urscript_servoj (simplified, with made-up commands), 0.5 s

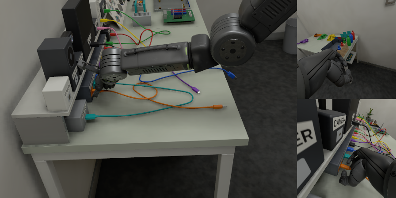R joints 16 26 42 52 -35 -58 111, 352 -716 810, 34 -34 -88, -70 -71 0, 13, tips 14 21 91, 14 58 91, 6 36 62, -9 34 55, -18 33 48. L joints 132 12 146 127 -70 -59 -120, 421 304 1041, 4 -50 -87, -100 -9 1, 4, tips 15 -27 91, 15 -51 92, 6 -36 62, -8 -34 56, -18 -33 50. Torso joints 822. Base. Camera 690 5 1317, -49 -65 -58, -77 63 -6
right: servoj([0.2868, 0.4542, 0.7402, 0.9014, -0.6111, -1.0128, 1.9390])
right: rq_move(213)
right: set_thumb([0.014, 0.021, 0.091])
right: set_index([0.014, 0.058, 0.091])
right: set_middle([0.006, 0.036, 0.062])
right: set_ring([-0.009, 0.034, 0.055])
right: set_little([-0.018, 0.033, 0.048])
left: servoj([2.3095, 0.2180, 2.5545, 2.2172, -1.2150, -1.0249, -2.0944])
left: rq_move(243)
left: set_thumb([0.015, -0.027, 0.091])
left: set_index([0.015, -0.051, 0.092])
left: set_middle([0.006, -0.036, 0.062])
left: set_ring([-0.008, -0.034, 0.056])
left: set_little([-0.018, -0.033, 0.050])
set_torso([0.822])
set_base([0.000, 0.000, 0.0000])

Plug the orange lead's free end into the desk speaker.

right: servoj([-0.1692, 0.2999, 0.8124, 1.5996, -0.1951, -1.1063, 1.4802])
right: rq_move(216)
right: set_thumb([0.014, 0.022, 0.091])
right: set_index([0.014, 0.057, 0.091])
right: set_ring([-0.009, 0.034, 0.056])
right: set_little([-0.017, 0.033, 0.049])
left: servoj([2.3109, 0.2174, 2.5540, 2.2177, -1.2160, -1.0247, -2.0937])
set_base([0.000, 0.000, -0.0001])
